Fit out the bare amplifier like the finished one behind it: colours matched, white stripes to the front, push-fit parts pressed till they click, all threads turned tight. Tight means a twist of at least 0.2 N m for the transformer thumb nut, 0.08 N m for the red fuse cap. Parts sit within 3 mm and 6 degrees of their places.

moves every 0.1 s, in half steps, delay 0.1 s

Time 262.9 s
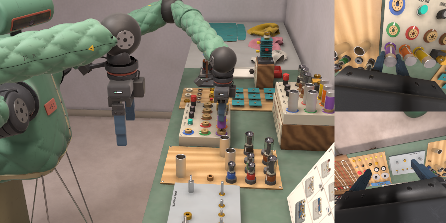C525 R476615471500600500508500600110e355576435 L546676607500600500521500598029e502602724

L499506502
L499508502
L499512502
L499514502
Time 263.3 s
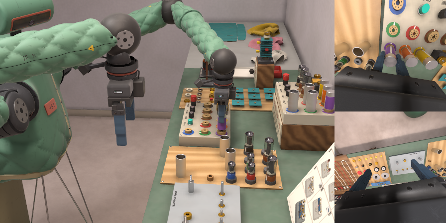C525 R475615471500600500508500600110e355576435 L546677607500600500521500598029e502603724

hold
hold
L499518502
L499528502
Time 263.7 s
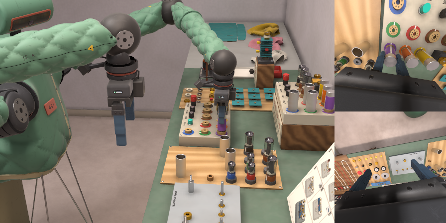C525 R475615471500600500508500600110e355576435 L546678607500600500521500598029e502603724

L499532502
L499532502
hold
hold
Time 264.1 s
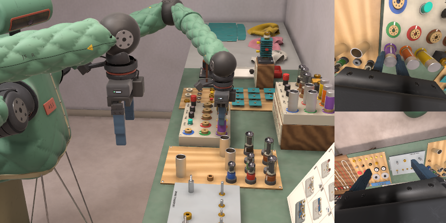C525 R475615471500600500508500600110e355576435 L546679607500600500521500598029e503604724

hold
hold
L499518502
L499504502
L499498502e503496490
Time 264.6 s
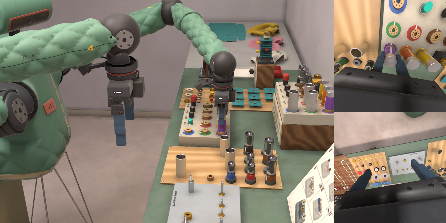C525 R476615471500600500508500600110e356576436 L546679607500600500521500598029e503604724

L497494500
L497492500
hold
hold
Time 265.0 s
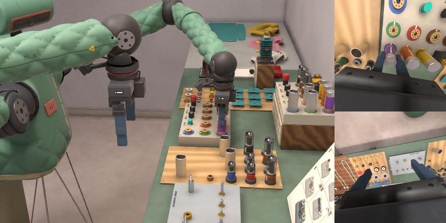C525 R476615471500600500508500600110e355576436 L546679607500600500521500598029e502603724

hold
L499492502498500499512
hold
hold
hold
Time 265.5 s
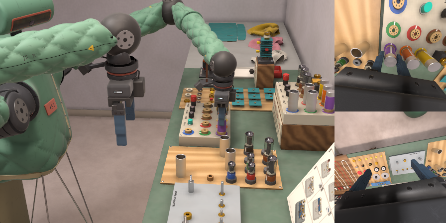C525 R475615471500600500508500600110e355576436 L546678607500600500521500598041e502603724

L498500503
hold
L498482503
L497450500
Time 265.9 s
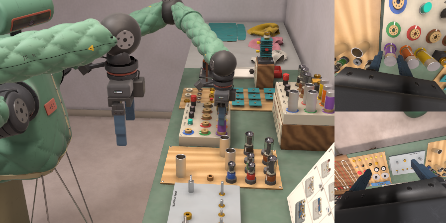C525 R476615471500600500508500600110e355576436 L546678607500600500521500598041e502603724

L503430495500494500500
L513432485500484500500
L525452471500472500500e509476453
L535470461500464500500
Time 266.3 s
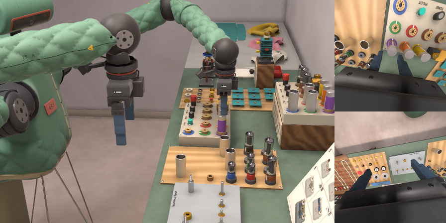C525 R475615471500600500508500600110e355576435 L549665604500600500511500599041e501597720

L540486458500460500500
L539496459500460500500
L541502460500460500500
L539506459498460499500
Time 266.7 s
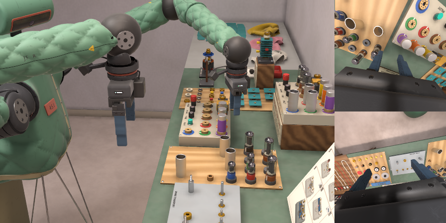C525 R476615471500600500508500600110e355576436 L557664595500600500482500598041e505595709

L540512458498458499500
L539520459498460499500e518508430
L532530466500466500500e517514438
L521536478501478498500
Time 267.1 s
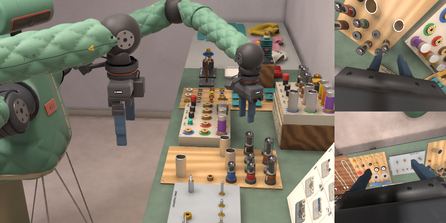C525 R476615471500600500508500600110e355576436 L565669586499600500456500590041e508596698

L509534491500488497500
L503522500
L499508502
hold
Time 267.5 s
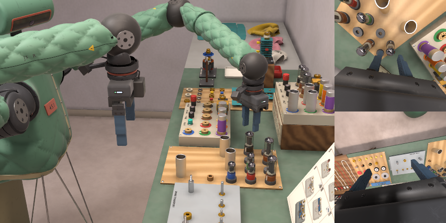C525 R476615471500600500508500600110e355576436 L567674585500600500451500587041e509599696

hold
hold
hold
L498528503
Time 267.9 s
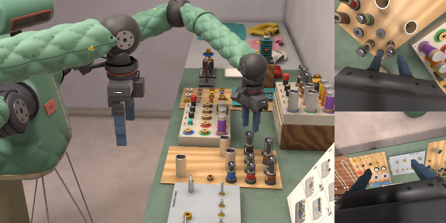C525 R475615471500600500508500600110e355576436 L567674584500600500451500587041e509599696

L498556503
L498562503
L499542502
L496522502500500500500
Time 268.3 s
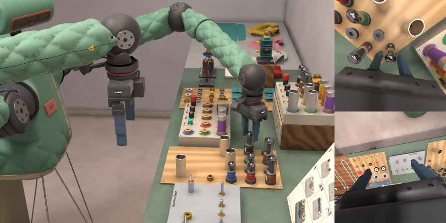C525 R476615471500600500508500600110e355576436 L567685585500600500451500587041e511604696

hold
hold
hold
L500498503500500500460
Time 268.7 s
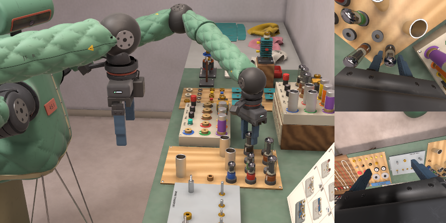C525 R475615471500600500508500600110e355576436 L567686585500600500451500587041e511605696

hold
hold
hold
L496490502
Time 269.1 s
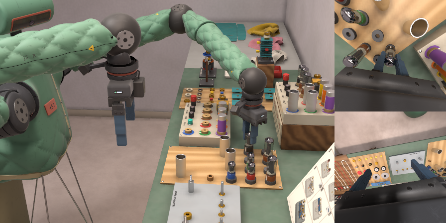C525 R476615471500600500508500600110e355576436 L567686585500600500451500587027e511605696

L496464502
L497434505e494474491
L494408515500504500500e488462503
L489398532500508500500e483460520
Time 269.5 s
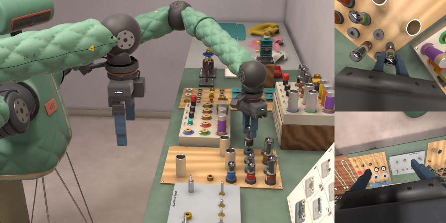C525 R476615471500600500508500600110e355576436 L566676586500600500452500588027e509599697

L481406558500514500500e480468545
L474424577499520502500e476476564
L468442593499524502500
L465458600500526500500
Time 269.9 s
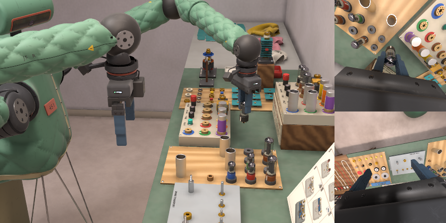C525 R475615471500600500508500600110e355576436 L562660600500600499464501593027e503592712

L464472605502528501500
L463482606502528501500e468510590
L462490608502530501500e463510589
L462494611500530500500e459514591
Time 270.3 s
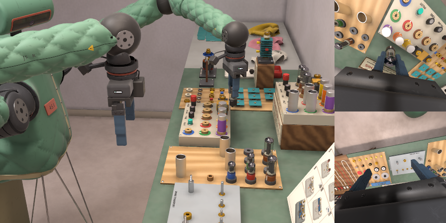C525 R476615471500600500508500600110e355577435 L554656621500600500483500599027e494593732

L462496611500528500500e458520590
L464500609500528503500e455524586
L463502606502528501500e453526582
L463508606502528501500e449532584
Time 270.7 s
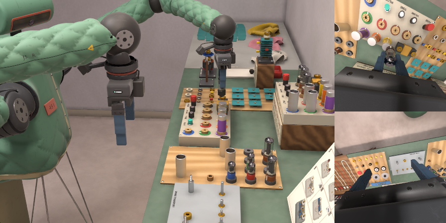C525 R475615471500600500508500600110e355577435 L547656643500600500504500600027e483597753

L464516605500528500500e447534580
L467530602500526500500e449540574
L472548583500522500500e460542560
L476564564502516501500e471540543
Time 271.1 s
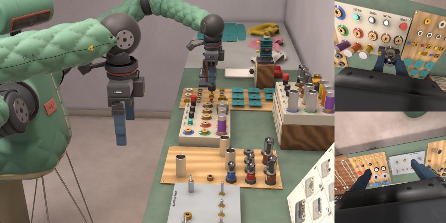C525 R475615471500600500508500600110e355577435 L540662663501600500522500598027e472604769

L486562537502510501500
L494544515
L498526503
L497514500
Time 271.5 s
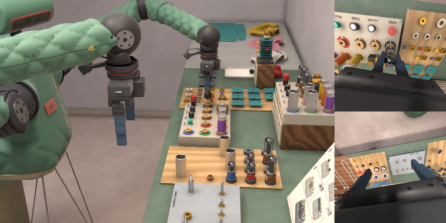C525 R476615471500600500508500600110e355577435 L539673667500600501526500596027e470609773

hold
hold
hold
L499500502
L499504502
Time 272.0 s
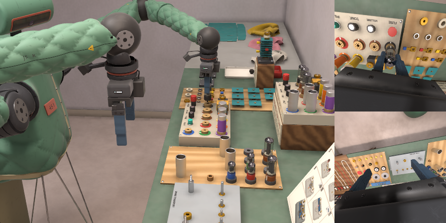C525 R476615471500600500508500600110e355577435 L539674667500600500526500596027e470610773

L499504502
L499502502
L499504502
L498508503
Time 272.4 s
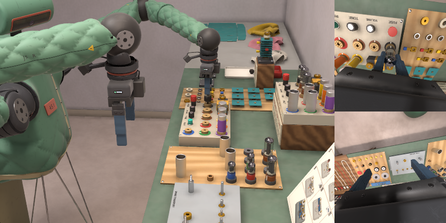C525 R476615471500600500508500600110e355577435 L539675667500600500526500596027e470610773

L498512503
L498514503
L499510502
hold
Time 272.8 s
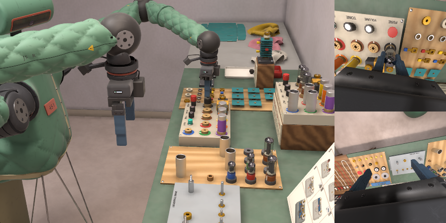C525 R475615471500600500508500600110e355577435 L539678667500600500526500596027e470612773

hold
L499510502
L499518502
L499526502e508506496
L499530502
